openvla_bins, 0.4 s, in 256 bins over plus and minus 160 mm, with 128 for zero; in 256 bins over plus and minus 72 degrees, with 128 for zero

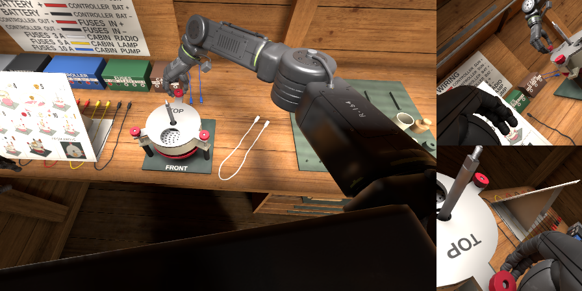R -132 -177 629, 0 50 87, -98 18 -10, 25, tips 12 21 105, 19 60 105, 5 57 105, -8 34 56, -18 33 50. L -477 74 433, 15 11 98, -33 94 -5, 32, tips 13 -17 105, 20 -62 105, 5 -61 105, -8 -34 56, -18 -33 50. Base. Camera 1445, 0 -50 -87

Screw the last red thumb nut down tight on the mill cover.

129 128 128 128 163 188 20 129 138 125 127 121 127 127 124 126 128 128 126 129 128 126 129 128 128 128 128 128 101 128 128 128 128 128 128 128 128 128 128 128 128 128 128 128 128 128 128
